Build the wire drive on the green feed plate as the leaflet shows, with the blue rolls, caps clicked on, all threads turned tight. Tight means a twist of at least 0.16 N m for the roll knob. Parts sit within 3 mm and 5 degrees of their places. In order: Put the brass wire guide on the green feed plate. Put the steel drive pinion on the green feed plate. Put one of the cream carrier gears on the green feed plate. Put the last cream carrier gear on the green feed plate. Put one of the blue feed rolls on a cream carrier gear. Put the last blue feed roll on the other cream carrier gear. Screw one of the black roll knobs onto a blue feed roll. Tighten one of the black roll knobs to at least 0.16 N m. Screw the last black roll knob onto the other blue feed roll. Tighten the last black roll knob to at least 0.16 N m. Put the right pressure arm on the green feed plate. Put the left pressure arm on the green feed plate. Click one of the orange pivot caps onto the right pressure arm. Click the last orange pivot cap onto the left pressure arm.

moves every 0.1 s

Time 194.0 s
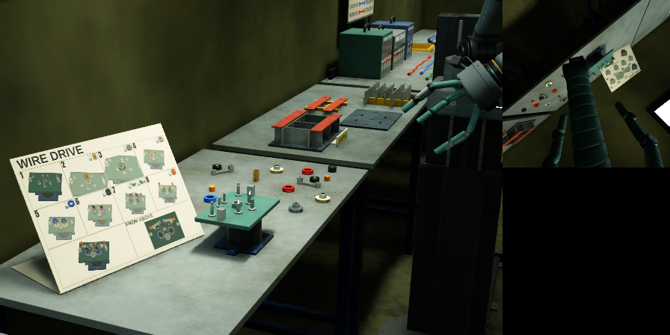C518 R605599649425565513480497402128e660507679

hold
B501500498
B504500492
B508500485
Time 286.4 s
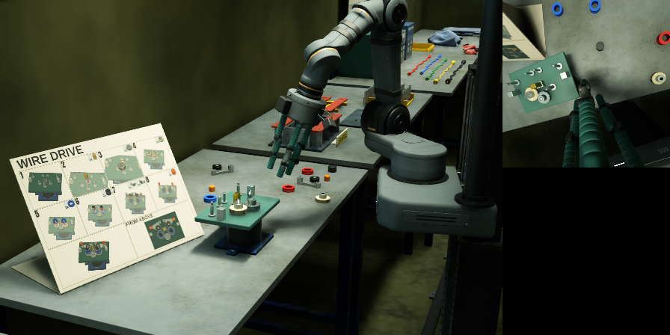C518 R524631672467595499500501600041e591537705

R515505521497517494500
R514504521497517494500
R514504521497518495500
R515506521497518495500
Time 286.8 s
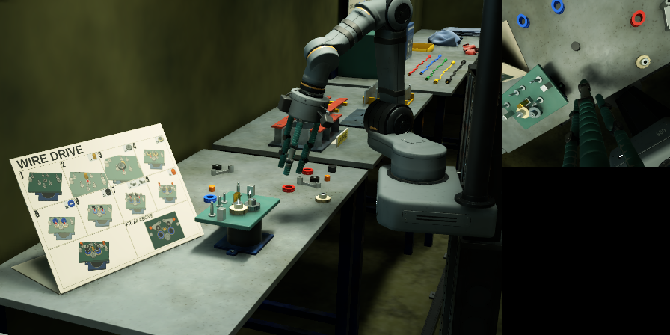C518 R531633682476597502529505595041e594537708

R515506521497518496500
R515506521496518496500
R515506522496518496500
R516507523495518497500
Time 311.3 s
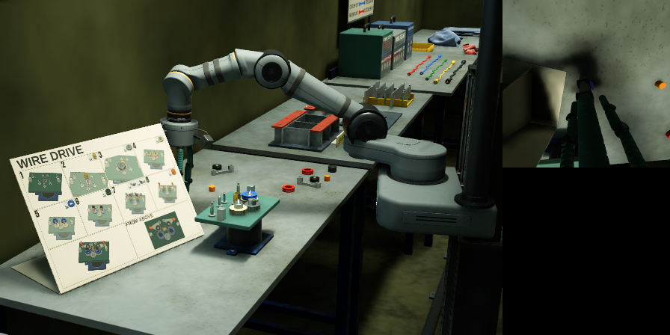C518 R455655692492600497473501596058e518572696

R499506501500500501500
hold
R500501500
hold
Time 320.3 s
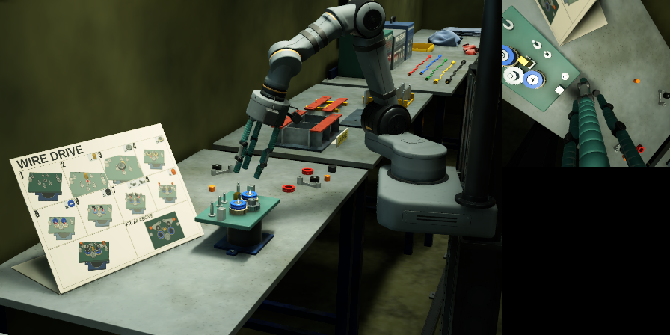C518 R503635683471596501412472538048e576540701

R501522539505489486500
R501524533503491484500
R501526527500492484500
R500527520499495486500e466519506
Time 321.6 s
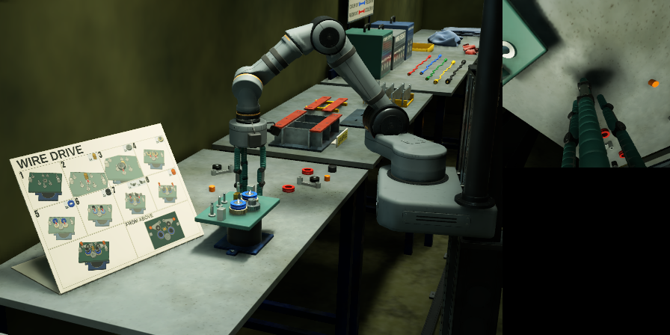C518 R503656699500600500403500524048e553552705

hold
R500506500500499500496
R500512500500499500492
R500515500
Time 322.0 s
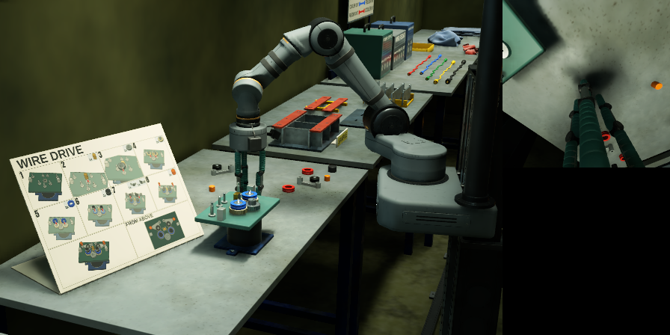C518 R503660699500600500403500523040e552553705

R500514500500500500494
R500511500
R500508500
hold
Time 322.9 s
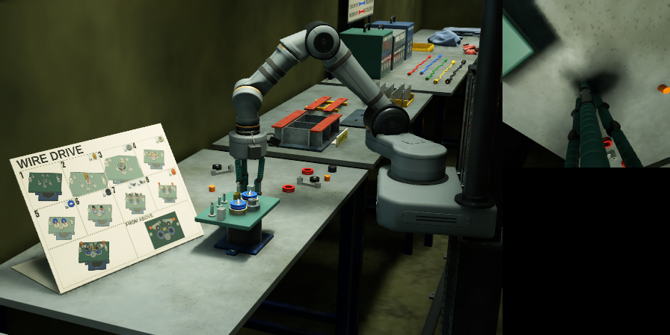C518 R503664699500600500403500523028e550555705

hold
hold
hold
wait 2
R500493499500500502500
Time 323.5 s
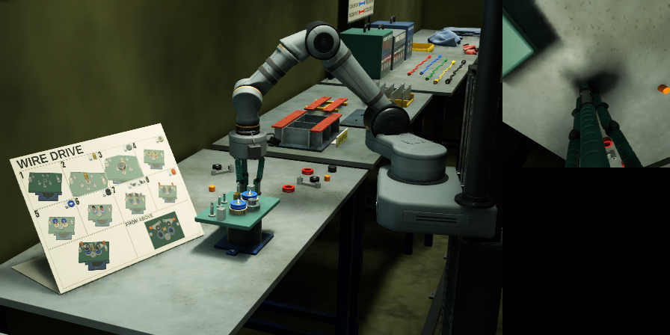C518 R503664699500600500403500523027e550555705

R500484498501500504500
R501474493502499509500
R501468486503498513500
R501464477503496515500
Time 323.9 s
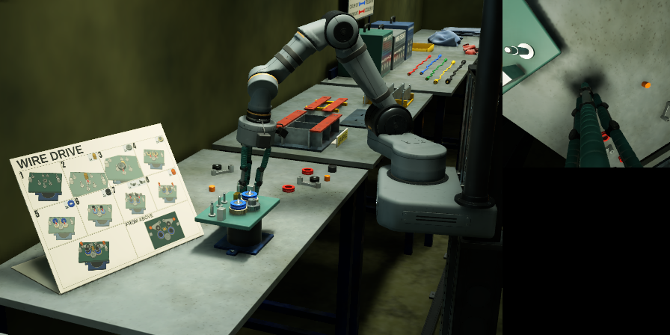C518 R503652695484599503404483521027e561548703

R499462470502495515500
R498463465501494513500
R498464461500494510500
R497467459499493506500
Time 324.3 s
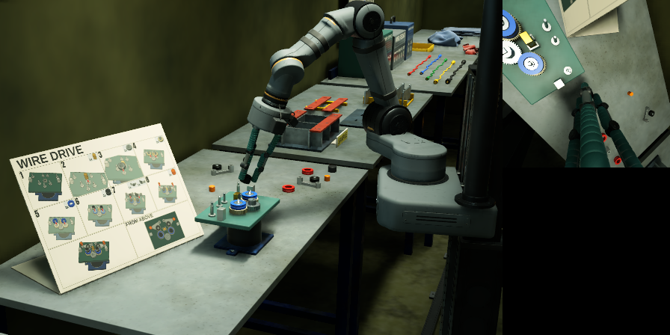C518 R503636679466594502407466512027e575541700

R496469458498493502500
R495472456498493498500
R494474455499493494500
R494478453500494490500
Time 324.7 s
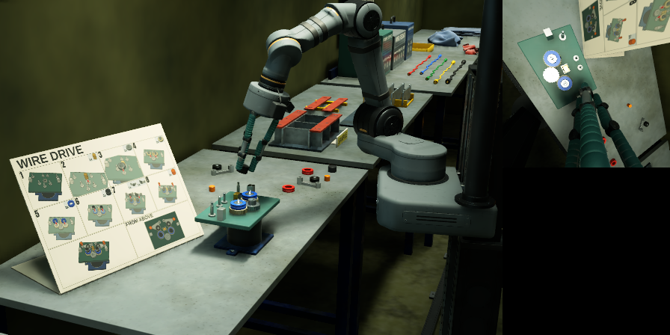C518 R501624660470595497404471503027e573540695

R494483451500495487500
R493491451501495484500
R494500455503496484500
R495513465503497486500e458521462
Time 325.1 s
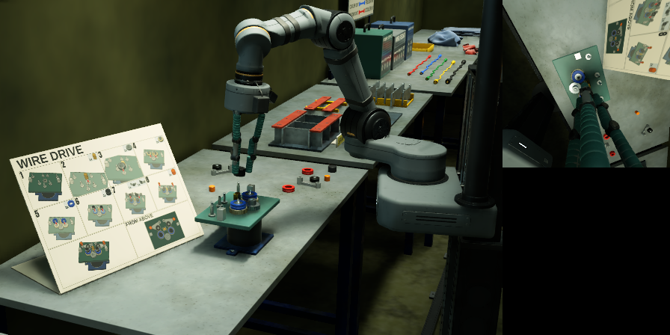C518 R499621640493600498400493496027e554545679

R496522477503499490500
R498523491501500495500
R499520497
R501513500499500500500
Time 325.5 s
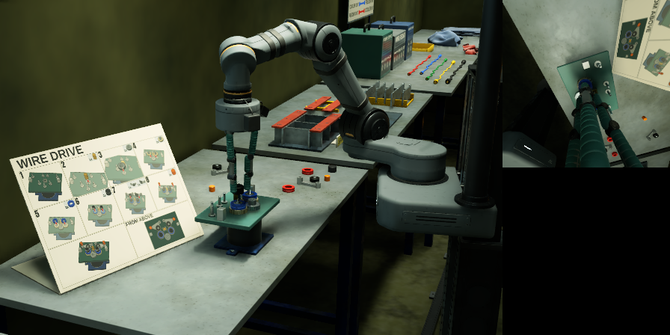C518 R498630636500600500400500495027e545551671

R501507500
hold
hold
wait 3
R499501501
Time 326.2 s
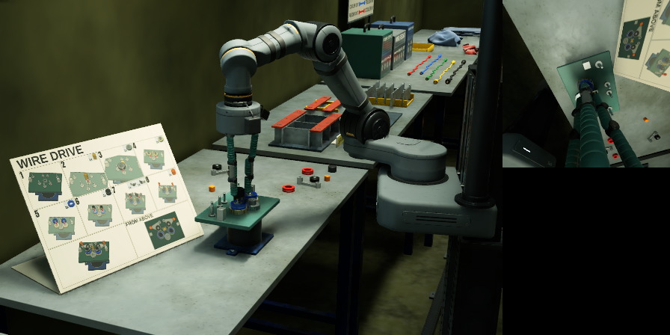C518 R498631636500600500400500495027e545551671

R499503501
R500505501
R500505500
R500504500
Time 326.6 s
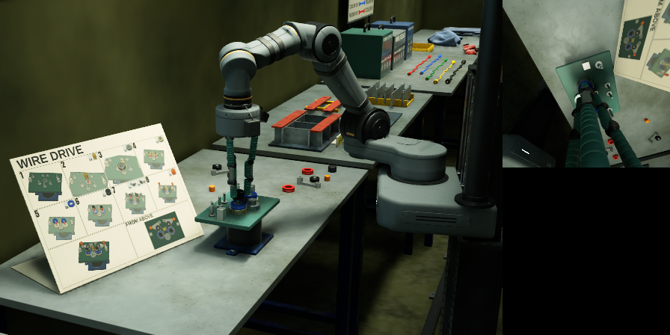C518 R498633637500600500400500495027e545552671

R500503500
R500504500
R500506500
R500500500
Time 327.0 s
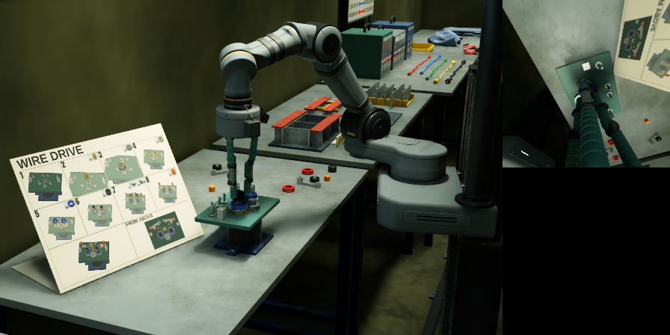C518 R498633637499600499400499495027e545552672

hold
hold
hold
hold
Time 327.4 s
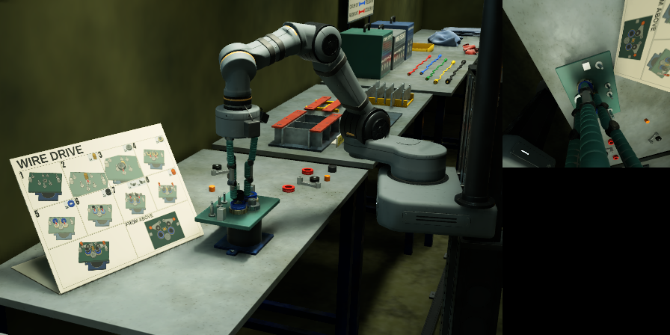C518 R498633637500600500400500495027e545552671

hold
hold
R500500499
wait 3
R501500500
hold
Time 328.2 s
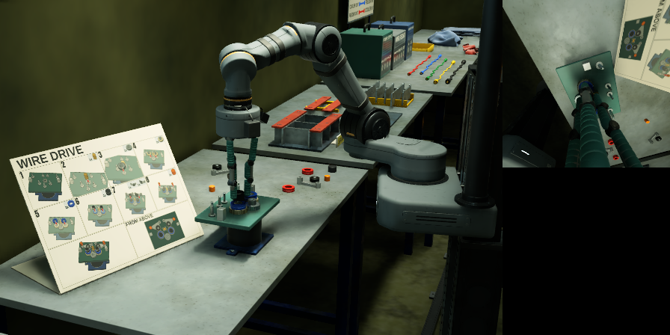C518 R498633636500600500400500495027e545552671

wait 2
R499501501
hold
R499500500
R499500499
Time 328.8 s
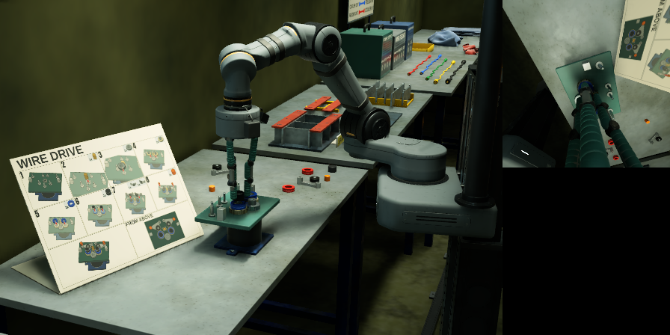C518 R498633636500600500400500495027e545552671

R500500498
R501500499
R502500500
hold
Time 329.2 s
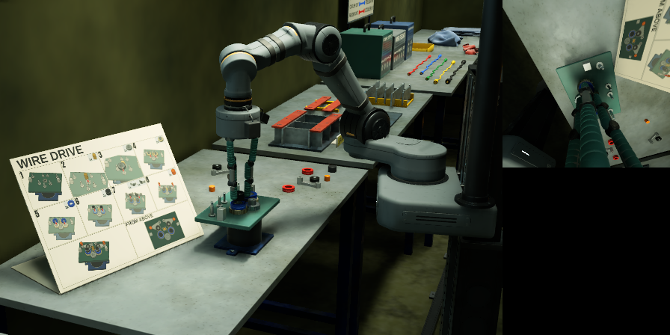C518 R498633636500600500400500495027e545552671

R500501502
hold
R498500500
hold
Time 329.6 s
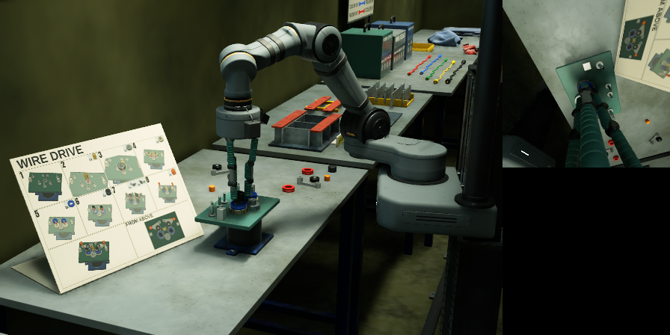C518 R498633636500600500400500495027e545552671

R499500498
R500501498
R501500499
R502500500
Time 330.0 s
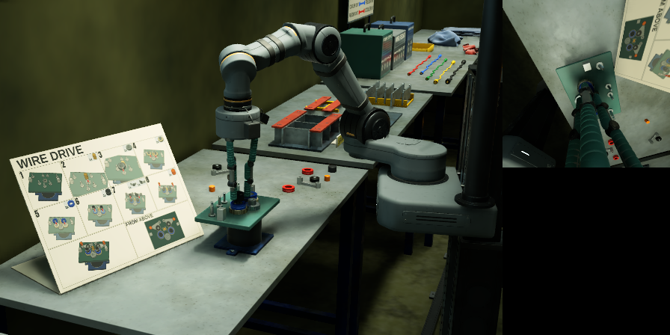C518 R498633636500600500400500495027e545552671

R502500501
R501501502
R500502501
R499502500
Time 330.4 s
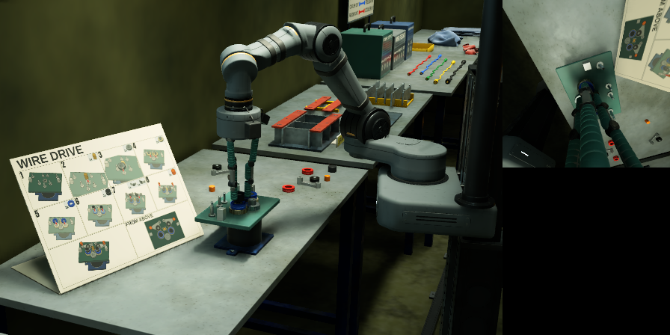C518 R498634636500600500400500495027e545552672

R499502500
R500502500
hold
hold
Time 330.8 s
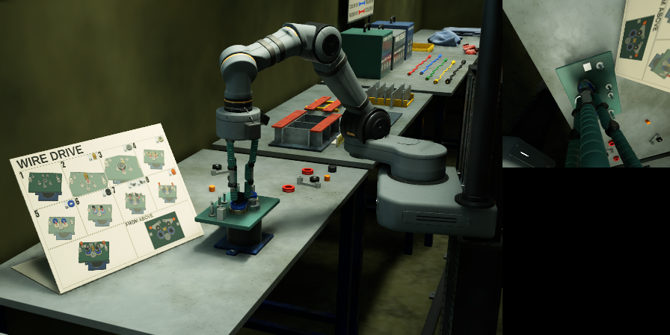C518 R498634636500600500400500495027e545552671

R499502500500521500500
R499502500500543500500
R499502500500552500500
R500502500501553501500
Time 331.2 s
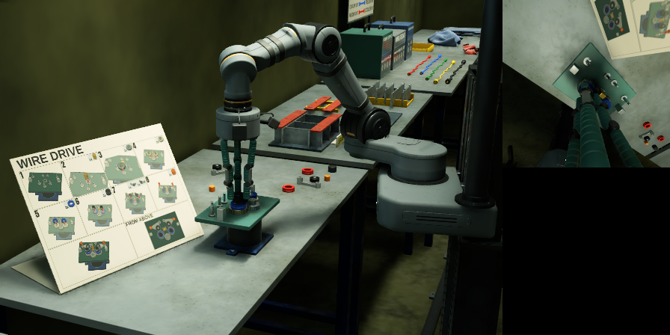C518 R498634636500600500415500552027e545552671

R500502500501554501500
R500502500500554500500
R499502500500553500500e500505502
R499502500500553501500
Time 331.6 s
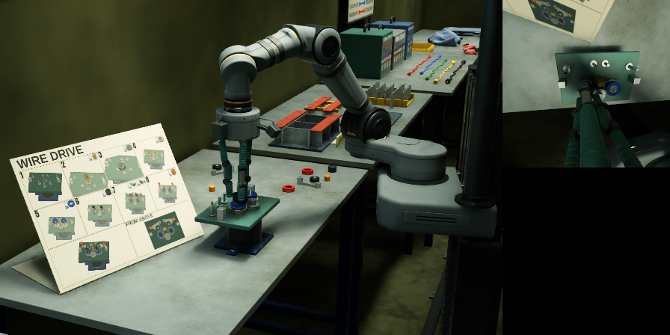C518 R498634636500600500477500597027e545553671

R500501500500553501500
R499501500500553501500
R499501500500554501500
R499501500500553501500
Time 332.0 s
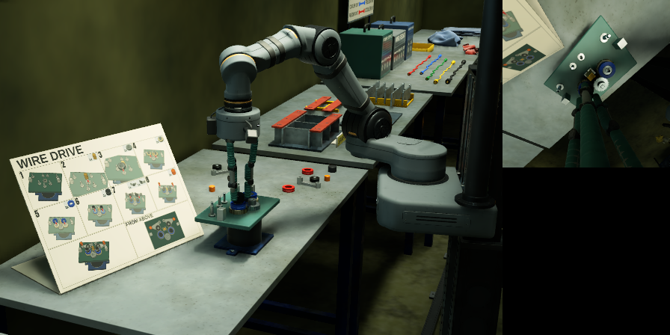C518 R498634636500600500553500585027e545554671

R499501500500553501500
R499501500500553501500e500505501
R499501500500552501500
R499501500500552501500
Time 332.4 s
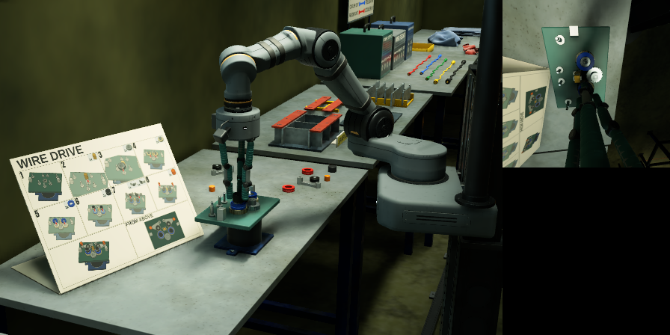C518 R498634636500600500597500522027e545555672

R499501500500553501500
R499501500501553501500
R499501500501553501500
R499501500500553501500e501506501
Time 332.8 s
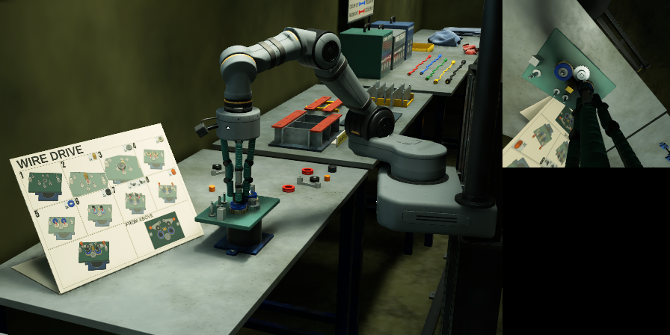C518 R498634636500600500589500455027e545556672

R499501500500552501500
R499501500500549501510
R499501500500531500508
R499501500500511500500
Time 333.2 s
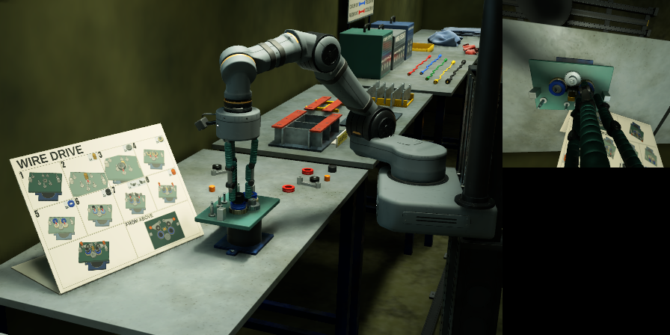C518 R498634636500600500543500410032e545558672

hold
R500500500500496500500
R500499500500477500500
R500500500500456500500
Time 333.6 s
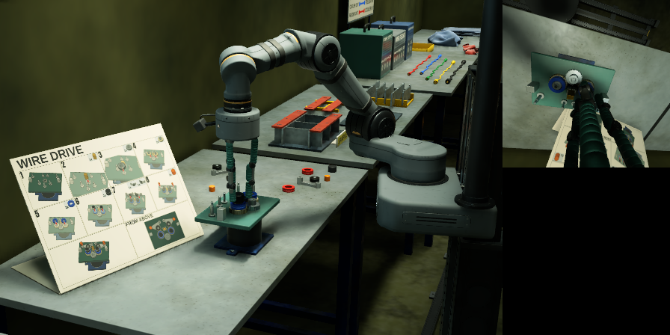C518 R498634636500600500562500421035e545557672

R500500500500446499500
R501500500500444499500
R500500500500444500500
R500500500500444500500
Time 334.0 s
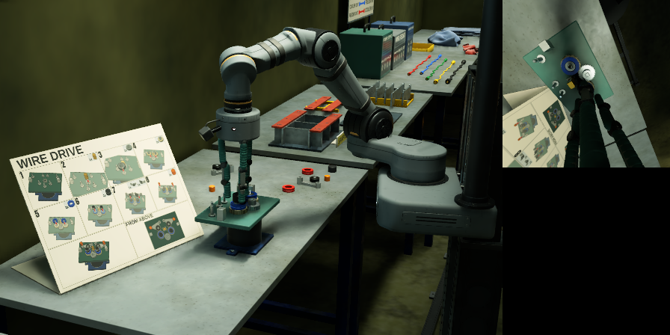C518 R498635636500600500600500493035e545555672

R500499500500445499500
R500500499500444499500
R500500500500444500500e500501500
R501500500500444500500
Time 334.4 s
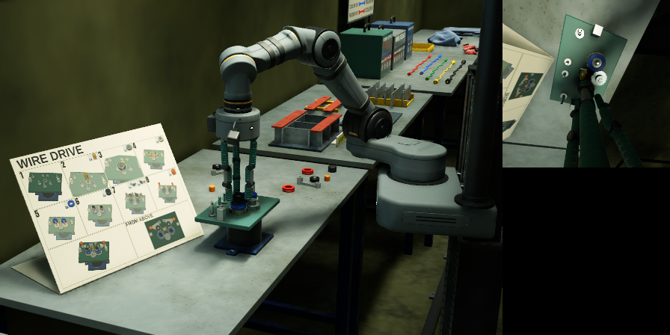C518 R498634636500600500572500569035e545554672

R501500501500444499500
R500500500500445499500
R499500499500445499500
R500500500500444499500
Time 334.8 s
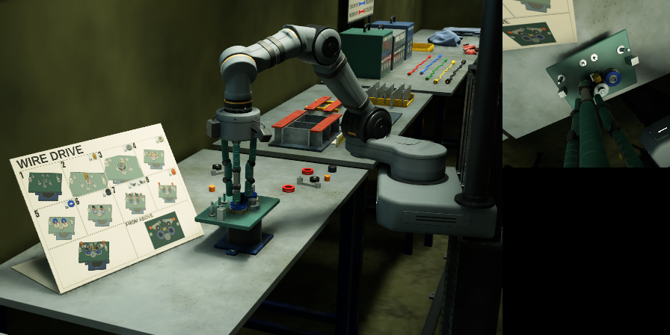C518 R498634636500600500498500600035e545553671

R500500500500444499500
R500500500500444499500
R500500500500444499500
R500500501500445499500
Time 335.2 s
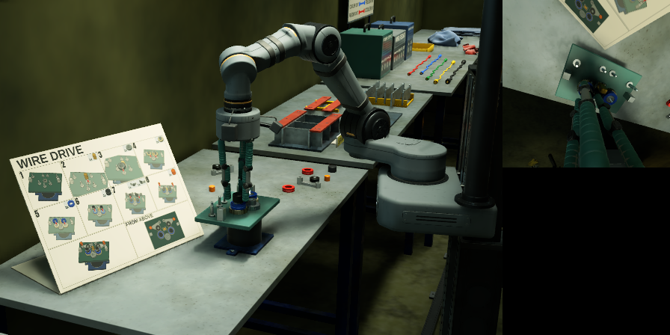C518 R498634636500600500424500565035e545552671

R500500500500444500500e500502500
R500500500500444500500
R500500500500444499500
R500500500500445499500
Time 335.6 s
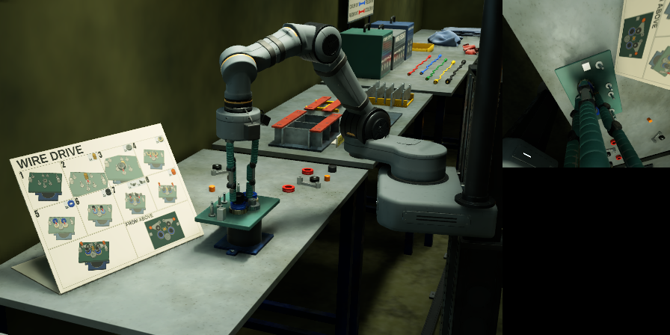C518 R498634636500600500401500488035e545552671

R499500499500444499500
R500499500500448500500
R501500500500467500500
hold
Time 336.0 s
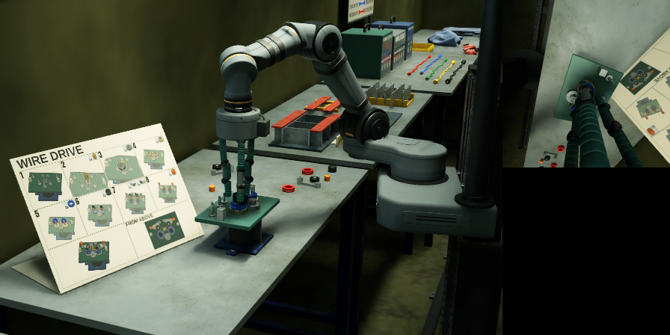C518 R498634636500600500425500433035e545551671

hold
hold
R500500500500523500482
R500500500500546500500
